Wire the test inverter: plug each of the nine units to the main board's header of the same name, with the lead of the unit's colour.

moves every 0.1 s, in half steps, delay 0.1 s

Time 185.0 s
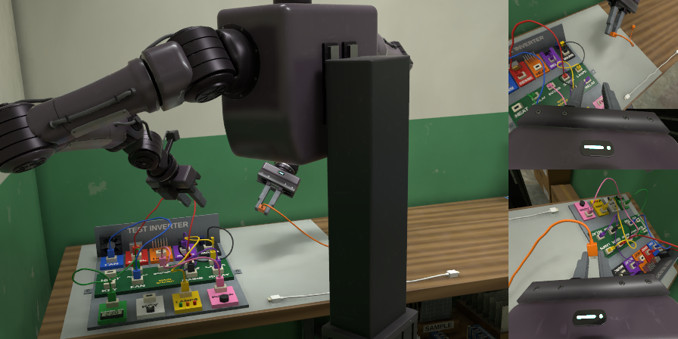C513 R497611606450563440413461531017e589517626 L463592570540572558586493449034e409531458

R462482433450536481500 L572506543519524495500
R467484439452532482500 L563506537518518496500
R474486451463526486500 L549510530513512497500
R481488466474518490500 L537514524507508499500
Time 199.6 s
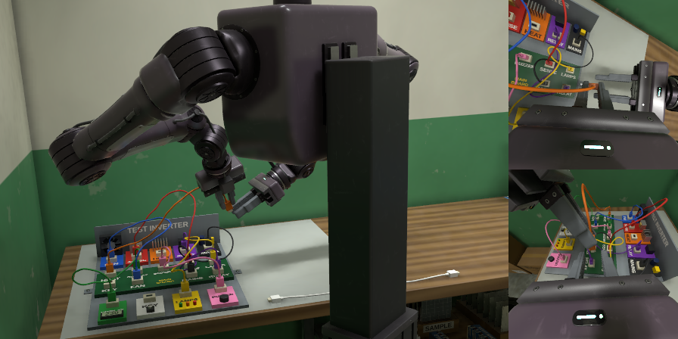C513 R482607593419550470464499593030e593521624 L477600592509584553589469534017e418547501

R524504479538474500500 L432482530496504511500
R516516472548466500500 L418488544496506514500
R512524467553462496500 L413490548497506515500e490466520
R510524464553460496500 L413498548497506515500e492468519
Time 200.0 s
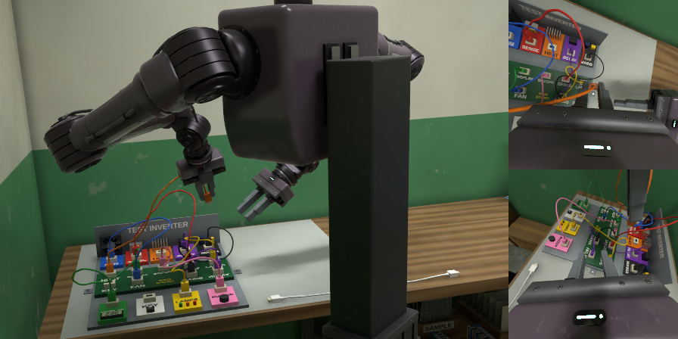C513 R487608589426560470445473579030e595517622 L462596599503586551593478531017e415542503

R511524463552458498500 L415510544497506515500e498478520
R514522463552456498500 L420528540496506514500e502486522
R514522463549454497500e473516514 L425540541497506512500e506490523
R513522464545452495500 L425544541498506514500
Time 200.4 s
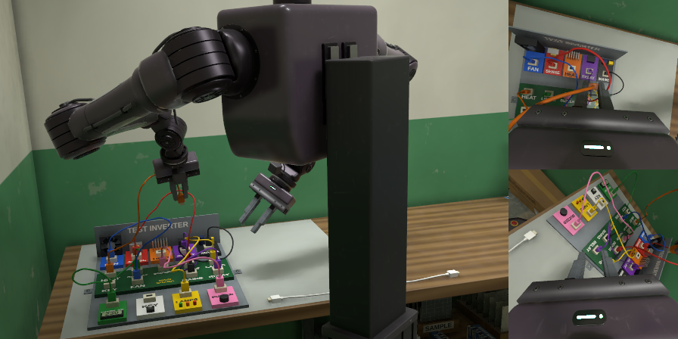C513 R490614581437573474424450541030e592520624 L443600610497588548596489527017e415536507

R511522466545450495500 L427548540498506514500
R513524464543450494500 L443552527497506510500
R513522464541448493500 L462556517498504507500
R513522464539446492500 L479558509499502506500
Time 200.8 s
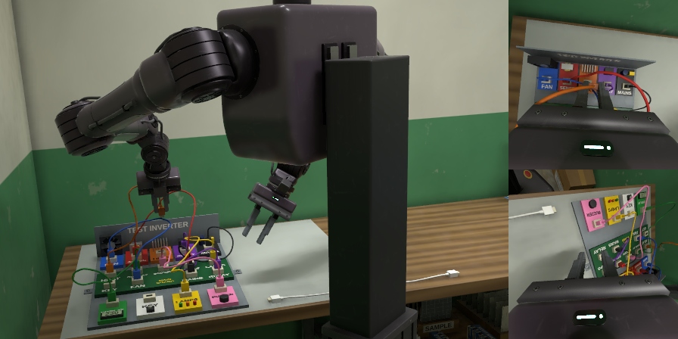C513 R492619574450584478415447491030e585525627 L429612618491588546597498522017e418536513

R514522463537444491500 L490558503
R513522464534444491500 L498560497
R512522467530444489500e425526511 L499558496e520518512
R512518470525450490500e425520508 L500550497e520514515
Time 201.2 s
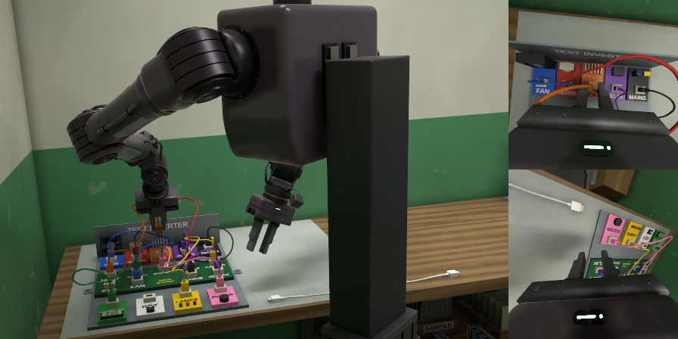C513 R495625567464592484427461443030e573532630 L427626620490588546598500522017e422541515

R510514474521458491500 L500540497
R508512481515470493500 L502522496
R504506486509480495500
R503502490503490498500
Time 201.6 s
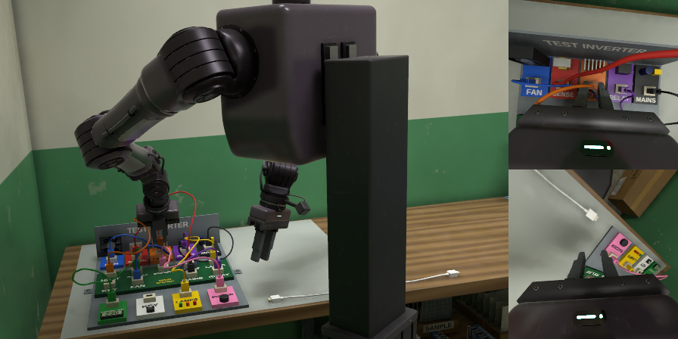C513 R497628563474596488446475420030e560536631 L426633620490588546598500522017e425544517

R502500496502498499500
hold
R500500497500500500500
hold
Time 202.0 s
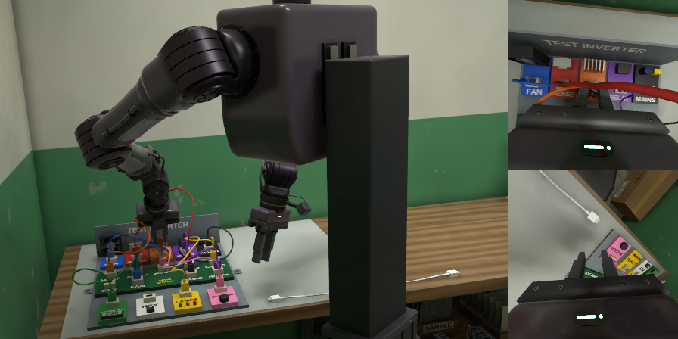C513 R497628562475596489448477418030e557537630 L427633620490588546598500522017e425544517

hold
R500498497
hold
hold
L503498498
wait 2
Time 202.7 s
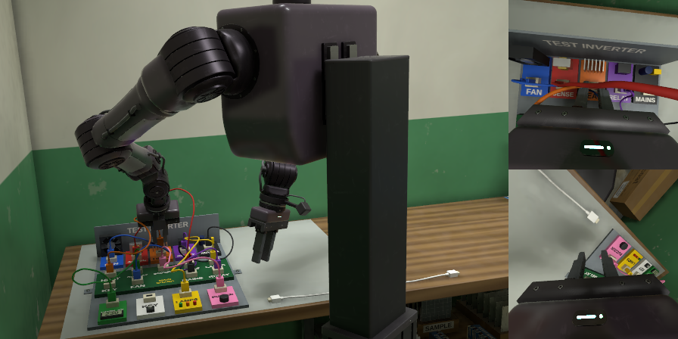C513 R497628562475596488448476418030e557537630 L427633620490588546598500522017e425544517

hold
hold
L499506496
L501512494501500502500
L501514494
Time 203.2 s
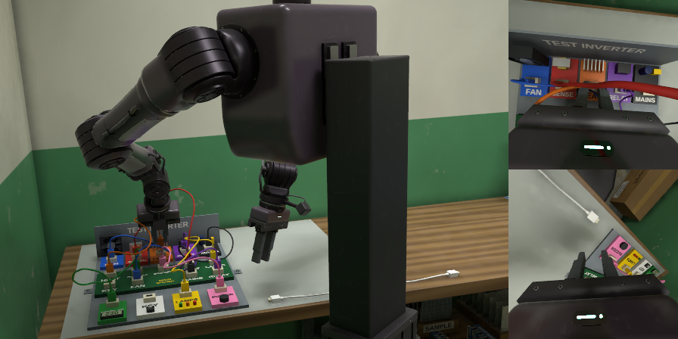C513 R497628562475596488448476418030e557537630 L427634620490588546598500522017e425544517

L499510496
hold
L500502497
hold
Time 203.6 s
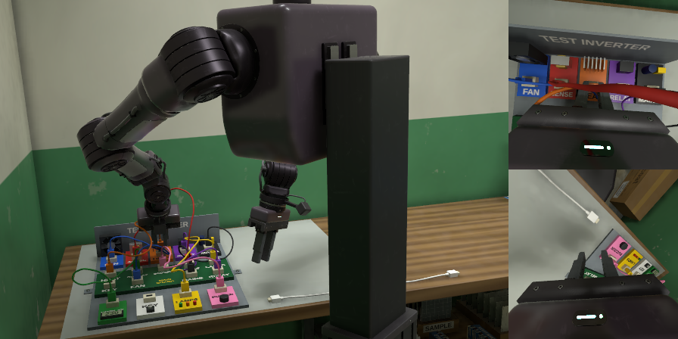C513 R497628562475596488448476418030e557537630 L427636619489588547598500522017e426545517

hold
R502504493506488498500 L500506497
R506508485509474495500 L500512497
R508512478514462492500 L500516497
R509516475516454488500 L500522497
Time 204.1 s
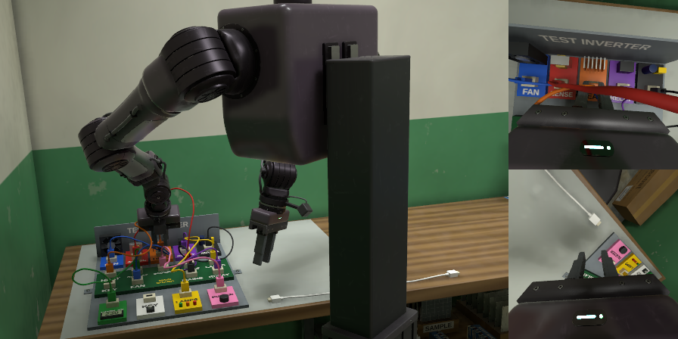C513 R498629561477597489456480413030e553538630 L427636619489588547598500522017e426545517

R509518473517448486500 L500526497
R510518471516446485500 L500524497
R512516473513448484500 L500524497
R511514479510454487500 L500522497
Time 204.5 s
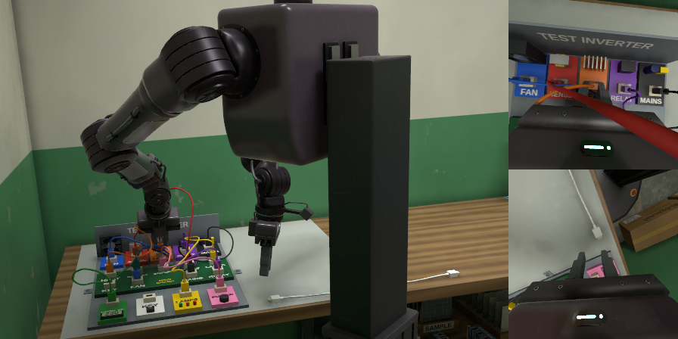C513 R500633554490599495491495401030e535543625 L427637619489587547598500522017e427546518

R506512485507464489500e446506474 L500512497
R504508489504474492500e458502479 L500504497
R505504493502486496500 L500502497
L500500497
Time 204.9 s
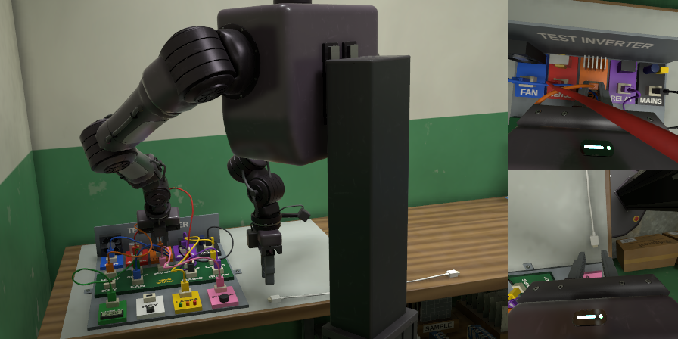C513 R502636551499600500520500402030e523545619 L427637619490588547598500522017e427546518

R503498498
hold
hold
R501522494 L500500497500500500511
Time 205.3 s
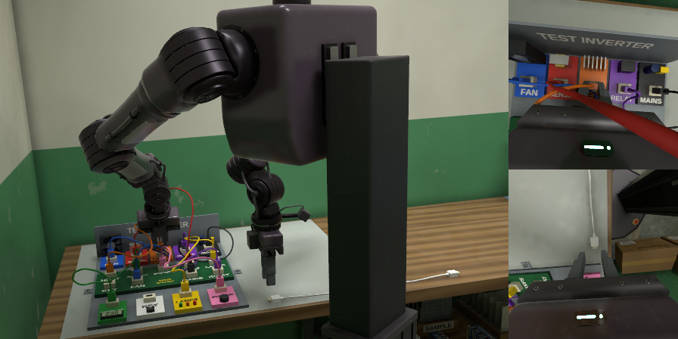C513 R502636550500600500522500402030e522546619 L427637619490588547598500522017e426546517

R500546490 L502498499
R499550493
R499544496
R500530497
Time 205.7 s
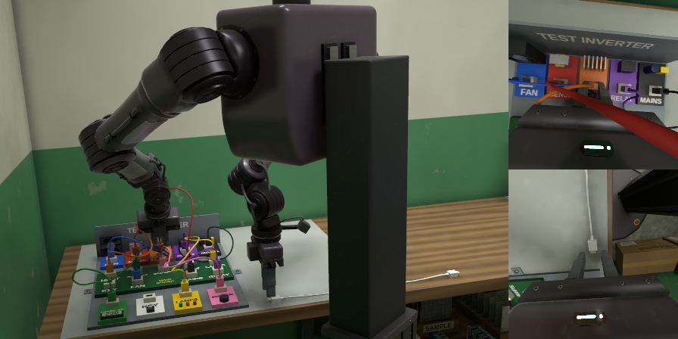C513 R502644549500600500522500402030e523549617 L427637619490588546598500522025e426546517

R502514499500500500470
R500504497
hold
R502500499
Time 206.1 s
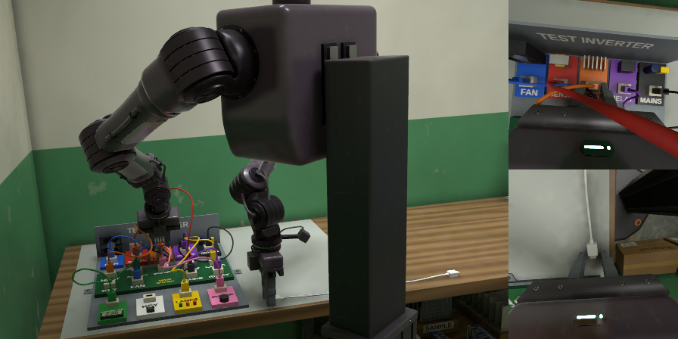C513 R502648549500600500522500402030e523550616 L427637620490588546598500522028e426546517

hold
hold
R502496499 L502496496
R502476499 L503484490
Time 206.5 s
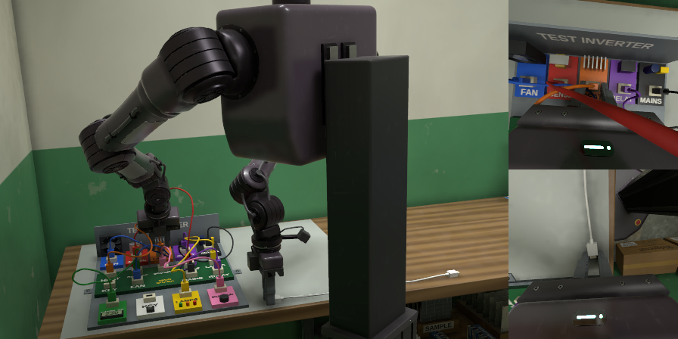C513 R502648549500600500522500402017e523550616 L427637620490588546598500522028e426546517

R500456500498506501500 L504470482500500500506
R497448505491526505500 L504456476e473482478
R494448512482544509500 L507444474e469476474
R492450519476556511500 L507432474e471476472
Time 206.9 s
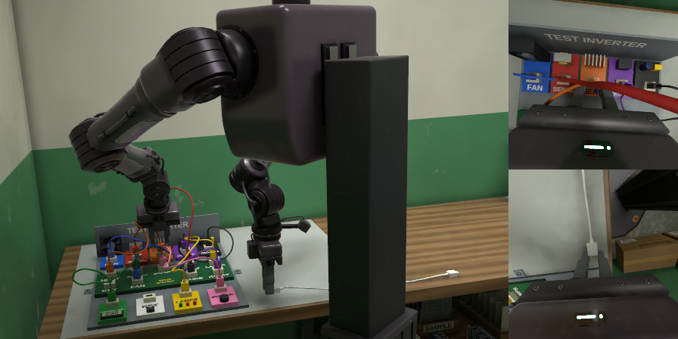C513 R501640550498600497513497401017e526547619 L427632616490588546598500522028e422544513

R490454520473562511500 L510426474500500500500e472476471
R490456520472562509500 L513424472502502499500e473474473
R490456520469560506500 L519428470502508499500e475472474
R489456519465560504500 L531434468503518498500e478478472
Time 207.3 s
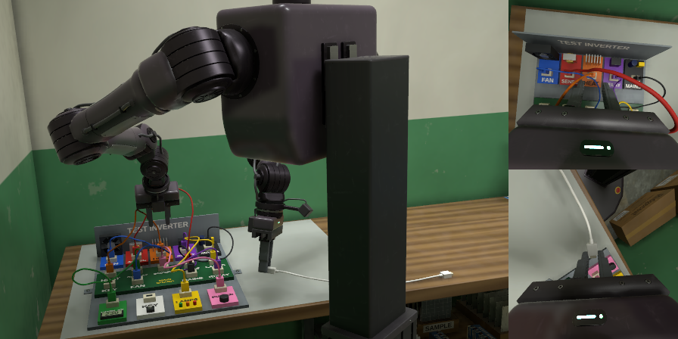C513 R499630555485597481469477408017e549540629 L429616611490588547598500521034e415538506

R488456520464560503500 L542442467505526493500e480484465
R489462524463558499500 L554450465507532492500e482486464
R488468530461556495500 L561454464508536491500
R486474534457554493500 L563456463509538493500
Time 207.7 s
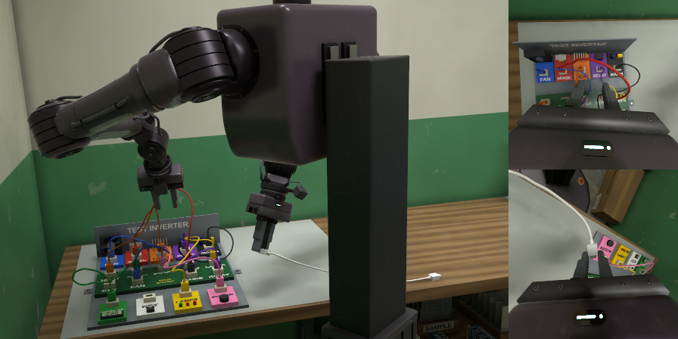C513 R497620560471589465433455441017e570531631 L438602604502586551600496503034e410534498

R487478538455552492500 L562458466512538493500
R487480541454550490500 L564464465515536493500
R485480540453548489500 L567474462515536493500
R485480540450546486500 L570486460518536494500
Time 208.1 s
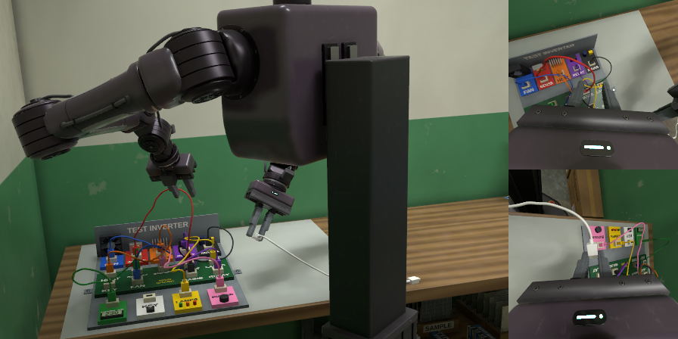C513 R494615569459577451415448490017e583525628 L452593596522580555596492474034e407533489

R487480541451542483500 L569496458521534494500e501508459
R487480541450540481500 L569504458521532494500
R488480540447538481500 L566506461523530494500
R487480538448536482500 L561508467522526495500
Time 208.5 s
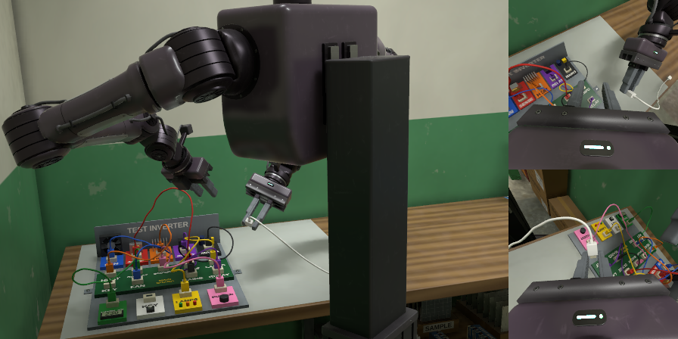C513 R490611579449561439414465537017e587522627 L468592587541571558585494448034e407535480

R487482536452532482500 L553508476518522496500
R490486529463524486500 L543512489510516497500
R495490519473516491500 L534518501507508499500
R497494510486508496500 L527520509504504499500
